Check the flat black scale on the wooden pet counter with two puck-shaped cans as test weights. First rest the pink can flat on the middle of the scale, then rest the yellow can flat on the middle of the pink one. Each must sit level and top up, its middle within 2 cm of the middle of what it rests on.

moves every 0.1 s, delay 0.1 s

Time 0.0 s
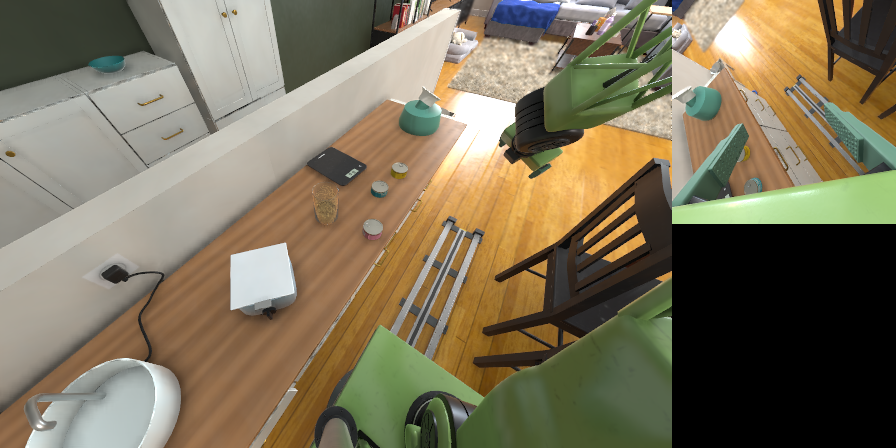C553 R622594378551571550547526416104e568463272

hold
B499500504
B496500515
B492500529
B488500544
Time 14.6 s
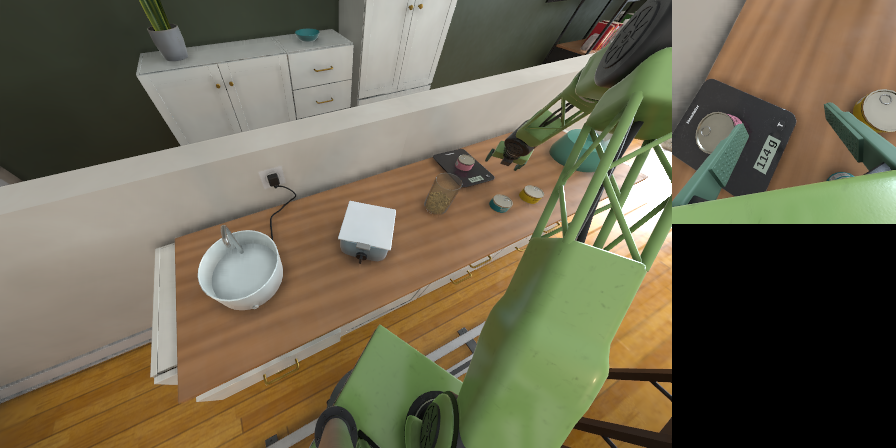C553 R682656449535580549584497445104e618523348

R527501478501492500500
R524502481500493501500
R529503477499493501500
R534507471499492502500
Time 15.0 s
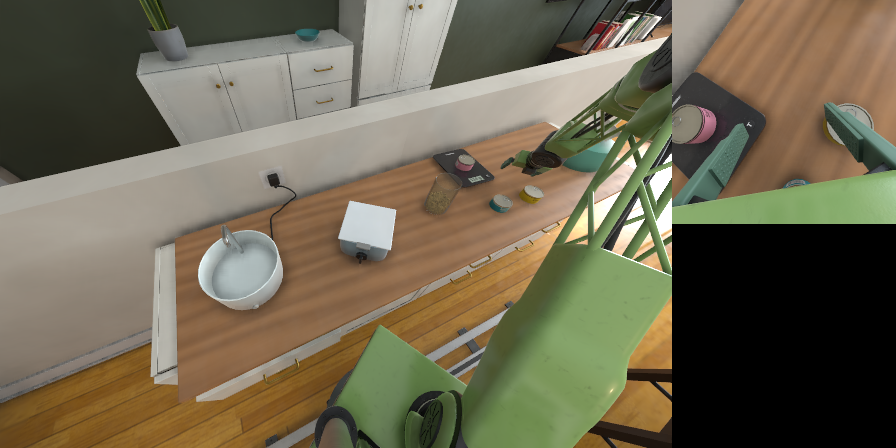C553 R694656439529579554590498456104e630522341

R538511468499492502500
R537516468498494502500
R528518475498498502500
R521516482498501501500
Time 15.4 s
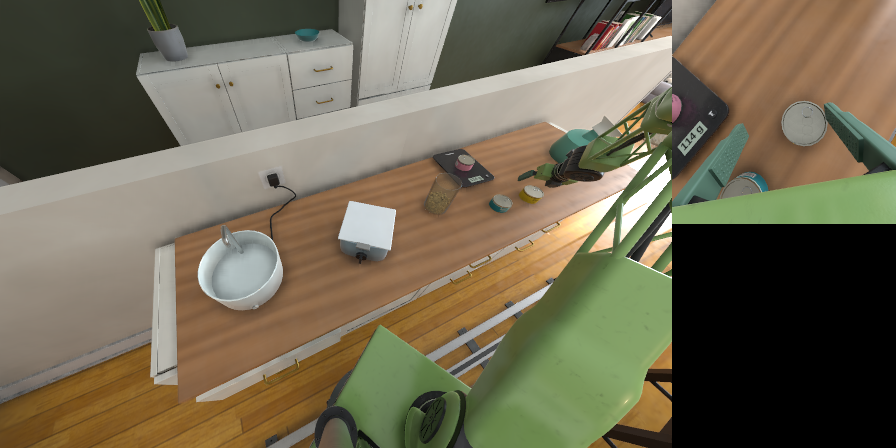C553 R709662426521581555594499465104e643524333

R512510490
R504505496
hold
hold
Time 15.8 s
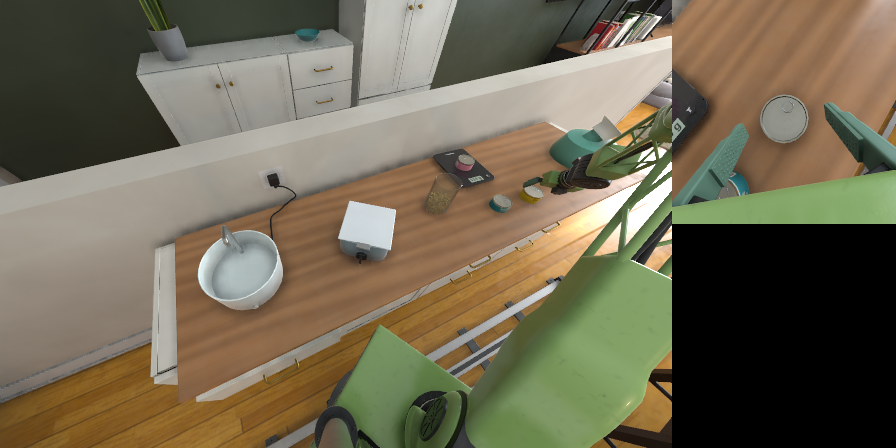C553 R713666422521582554593500464104e648527332

R500502501
R501510503
R501519506500500501500
R501524508
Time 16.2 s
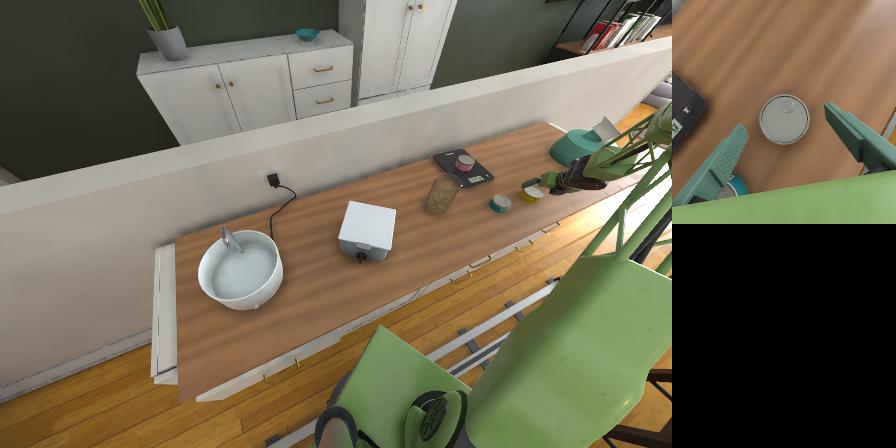C553 R713668423521582553593500464104e649528333

R502522507500500500487
R502518505
R501512503
R500505501
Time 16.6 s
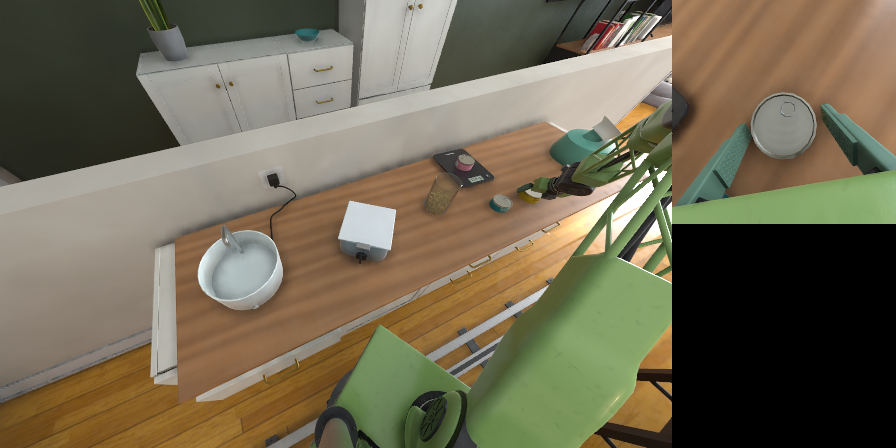C553 R714677426521582553593500464091e651536337

hold
R501500500
hold
hold
hold
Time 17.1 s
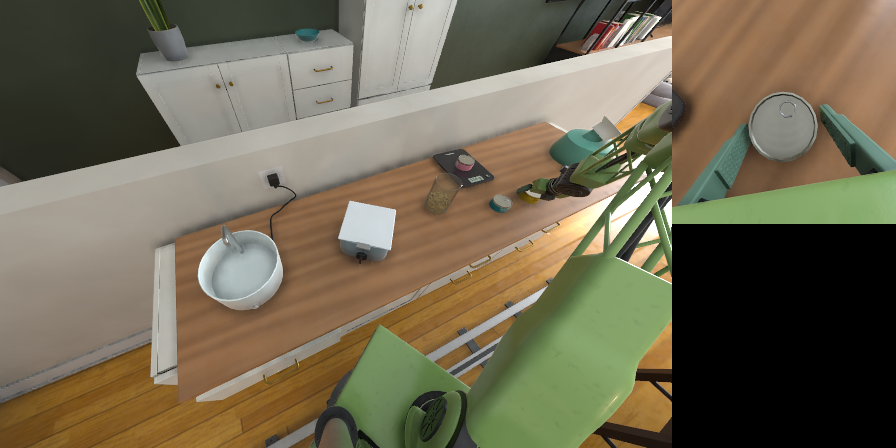C553 R714678426521582553593500464091e652537337

R500500500500500500460
R500500500500500500460
R500500500500500500460
R500500500500500500460
R500500500500500500490
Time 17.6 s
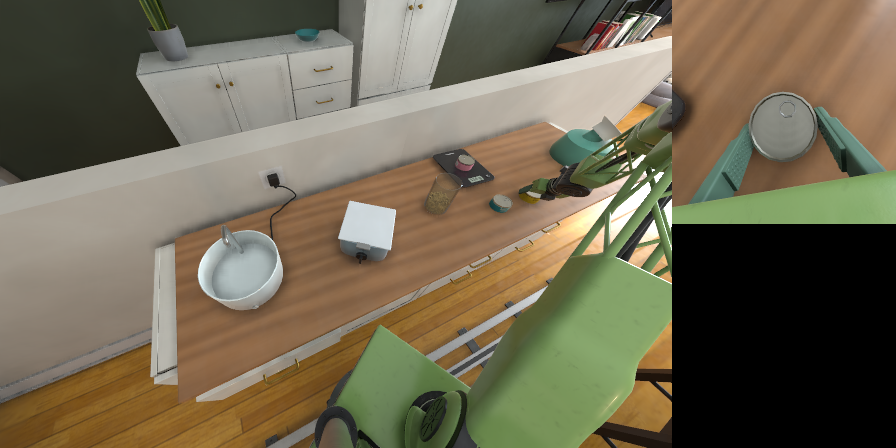C553 R714678426521582553593500464074e652537337

R500500500500500500490
R499497500500500500490
R499484501
R498469502
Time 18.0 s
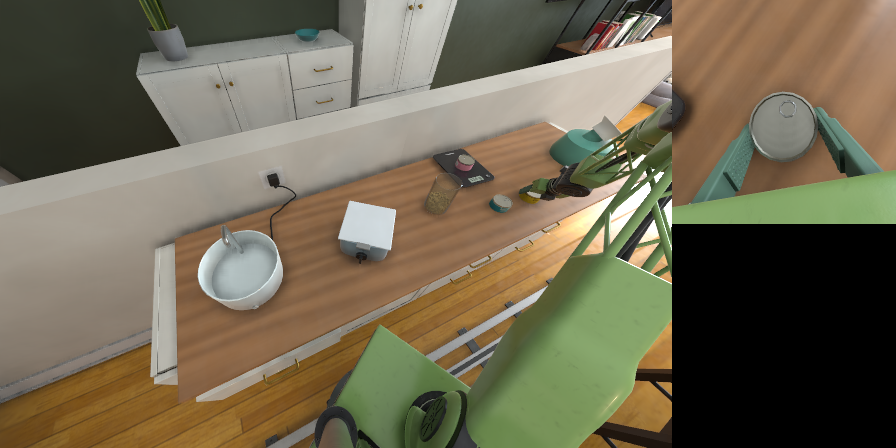C553 R714678426521582553593500464074e652537337

R496456503500499500500
R493451505500498500500
R484455512500497500500
R473464522500496500500
